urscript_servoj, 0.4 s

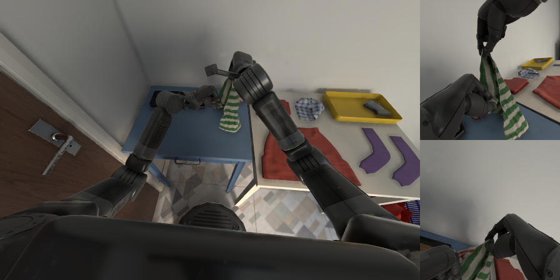R joints 51 12 -42 111 -3 -83 57, 574 -25 1067, 55 22 -80, 83 -14 54, 0, tips 13 41 123, 18 50 123, 6 45 63, -10 43 56, -22 41 51. L joints 31 14 -22 101 49 -55 5, 543 10 948, 18 -60 -78, -80 37 -47, 0, tips 15 -38 125, 17 -52 126, 6 -45 63, -10 -42 56, -22 -42 51. Torso joints 295. Base. Head 5 55. Camera 83 7 1373, 54 5 -84, 9 -100 0
servoj([0.8870, 0.2058, -0.7380, 1.9418, -0.0563, -1.4508, 0.9981]) # right
rq_move(255) # right
set_thumb([0.013, 0.041, 0.123]) # right
set_index([0.018, 0.050, 0.123]) # right
set_middle([0.006, 0.045, 0.063]) # right
set_ring([-0.010, 0.043, 0.056]) # right
set_little([-0.022, 0.041, 0.051]) # right
servoj([0.5380, 0.2388, -0.3823, 1.7621, 0.8522, -0.9550, 0.0912]) # left
rq_move(255) # left
set_thumb([0.015, -0.038, 0.125]) # left
set_index([0.017, -0.052, 0.126]) # left
set_middle([0.006, -0.045, 0.063]) # left
set_ring([-0.010, -0.042, 0.056]) # left
set_little([-0.022, -0.042, 0.051]) # left
set_torso([0.295])
set_base([0.000, 0.000, 0.0000])
set_head([0.0874, 0.9576])

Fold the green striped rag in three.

set_thumb([0.016, 0.053, 0.118]) # right
set_index([0.019, 0.041, 0.119]) # right
set_little([-0.022, 0.042, 0.051]) # right
servoj([0.5145, 0.2569, -0.3645, 1.8037, 0.8560, -0.9648, 0.1134]) # left
set_thumb([0.020, -0.077, 0.104]) # left
set_index([0.025, -0.015, 0.103]) # left
set_ring([-0.010, -0.043, 0.056]) # left
set_little([-0.021, -0.041, 0.051]) # left
